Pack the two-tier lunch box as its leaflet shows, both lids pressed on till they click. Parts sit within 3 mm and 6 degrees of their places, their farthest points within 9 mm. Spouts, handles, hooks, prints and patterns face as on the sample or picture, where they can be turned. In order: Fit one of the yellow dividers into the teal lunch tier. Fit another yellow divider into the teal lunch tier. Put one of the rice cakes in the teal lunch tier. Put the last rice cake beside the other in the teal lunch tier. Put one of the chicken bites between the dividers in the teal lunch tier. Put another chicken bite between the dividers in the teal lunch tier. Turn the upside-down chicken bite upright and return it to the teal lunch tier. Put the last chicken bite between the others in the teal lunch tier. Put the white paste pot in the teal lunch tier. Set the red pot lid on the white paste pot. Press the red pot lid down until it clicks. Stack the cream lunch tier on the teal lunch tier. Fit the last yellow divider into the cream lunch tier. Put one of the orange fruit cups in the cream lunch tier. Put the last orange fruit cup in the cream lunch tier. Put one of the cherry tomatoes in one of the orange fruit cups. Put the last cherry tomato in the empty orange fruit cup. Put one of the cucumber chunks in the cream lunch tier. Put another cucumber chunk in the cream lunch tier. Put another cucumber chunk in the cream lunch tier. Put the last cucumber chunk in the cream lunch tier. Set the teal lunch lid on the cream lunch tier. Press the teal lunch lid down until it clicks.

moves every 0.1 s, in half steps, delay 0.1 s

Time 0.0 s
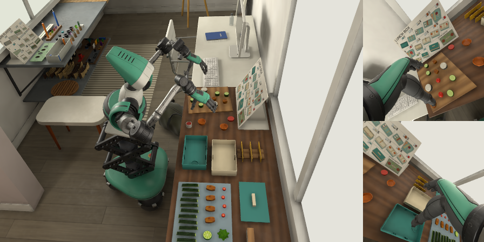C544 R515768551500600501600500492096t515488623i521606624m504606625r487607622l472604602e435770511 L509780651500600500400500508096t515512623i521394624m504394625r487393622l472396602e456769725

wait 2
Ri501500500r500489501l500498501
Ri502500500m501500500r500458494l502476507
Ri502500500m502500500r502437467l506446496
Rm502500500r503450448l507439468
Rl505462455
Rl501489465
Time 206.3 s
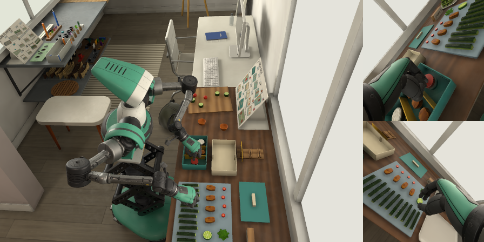C544 R492793422500600501600500508013t515533625i524561625m506561625r490540566l479539559e385739427 L499830512511599492419513557000t521457580i518455624m506457575r490460566l478462560e497776613

L498476503i499495502
L499464502i499495502
L497470501i500501500
hold
hold
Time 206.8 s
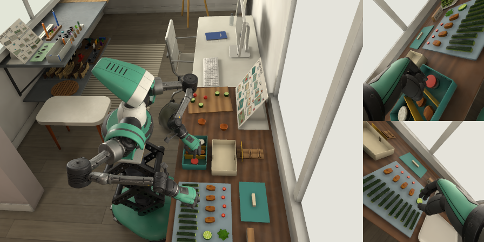C544 R493793422500600501600500508013t515533625i524561625m506561625r490540566l479539559e385739427 L499825513510599494419512558000t521456580i517451625m506457575r490460566l478462560e498773613

hold
hold
hold
L500486500
L500474500
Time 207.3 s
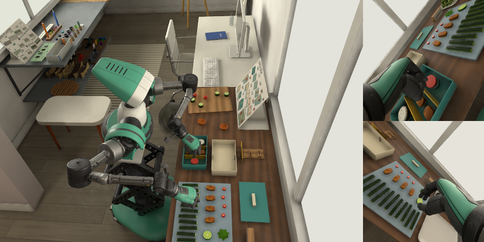C544 R493793422499600501600500508013t515533625i524561625m506561625r490540566l479539559e385739427 L499824512510599494419511558000t521456580i517452625m506457575r490460566l478462560e498772613

L500470500
L499476502
hold
L500496500
hold
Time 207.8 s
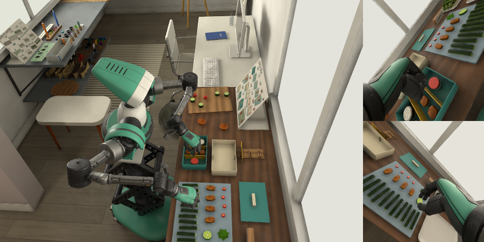C544 R493793422499600501600500508013t515533625i524561625m506561625r490540566l479539559e385739427 L499819513510599494419511558000t521456580i517452625m506457575r490460566l478462560e498770613

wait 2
Lt499500508i499492503m500500504
Lt498508529i500475504m499495521
Lt496533542i501456502m499473542
Lt495551533i504457499m500448544
Lt497545514i506466496m501445526l501499500
Lt498527500i505482496m501465508
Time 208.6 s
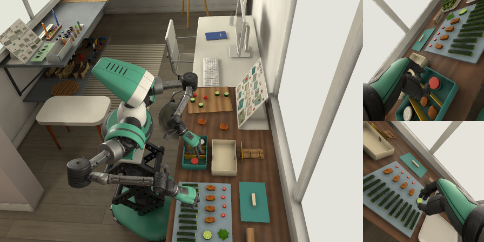C544 R493793422499600501600500508013t515533625i524561625m506561625r490540566l479539559e385739427 L499819512510599494419511558066t516495626i519407628m505420624r490460566l478462560e498770613

Lt499511498i503492498m501483500
hold
hold
R509480513500492500500 L509476508500506500500
R520468529500484500500t500498500i500502500m500502500 L521458516502514501500t500493502i501503501m500503500e492472535
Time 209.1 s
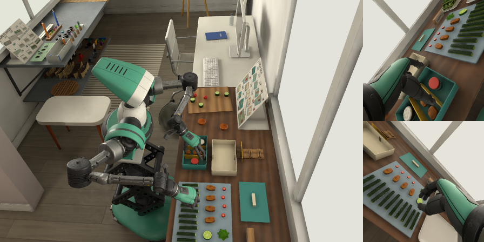C544 R493793422499600501600501509013t515533625i524561625m506561625r490540566l479539559e386739426 L499819513510599494419511558096t515512623i523396625m506393626r490460566l479461560e498770614

R534482547500474500500t500495500i500505500m500504500 L537464528502524501500t500487502i501508501m500509500e484474559
R543510560500464500500 L550484536502532504500t500485501i500511500m500512500e477488570
R550526567500460500500 L559498542502536504500t500489500m500511500e472498574
R550528567500460500500 L559500542502538504500t500492499i500504498m500511500
R547528568501460498500 L556502542503538502500t500490500i500506499m500511500
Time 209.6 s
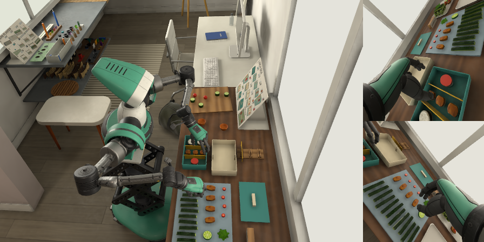C544 R503792436499600501593501536022t515528625i524565625m506565625r490540566l479539559e399748418 L511813521506600494436508577073t515496625i523409626m506407626r490460566l479461560e492766630

R547528568501460498500 L557500541503538502500t500487500i500511500m500512500
R547528568499460497500 L557500541503538502500t500488500i500512500m500512500
R548528566498460499500 L557502541503538502500t500491500i500512500m500512500
R548526566500460500500 L555502540502538501500t500491500i500512500m500513500
R550526567500460500500 L557500541503538499500t500491500i500512500m500508500
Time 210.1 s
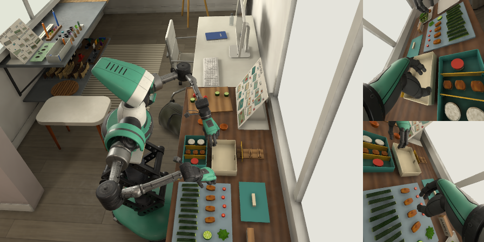C544 R515800454500600500574500567022t515528625i524566625m506565625r490540566l479539559e422770414 L525814532502600496465504594040t515480625i523424626m506426626r490460566l479461560e488767637

R549526569501462498500 L556502542504538500500t500497500i500505500m500506500
R547528568501462498500 L554502541504538500500t500496500i500505500m500503500
R547528568501460498500 L554506541504538500500t500497499i500502499m500504499l500500499
R546528569500460500500 L552510538504536498500t500498500i500502500m500501500
R546526569500460500500 L540526527504528498500t500499500i500501500e512508477
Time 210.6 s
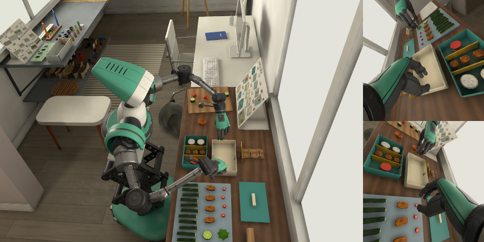C544 R526806469500600501549499587022t515528625i524566625m506565625r490540566l479539559e442785421 L538815542501600499495501600024t515473625i524434625m506434626r490460566l479461560e490771634

R547526568498460499500e580518553 L523538517503516499500l501500500
R548530566501460498500 L509528508
R544534561501464498500 L502510504501502498500
R531544545501474498500
R517548525498484499500 L498500499
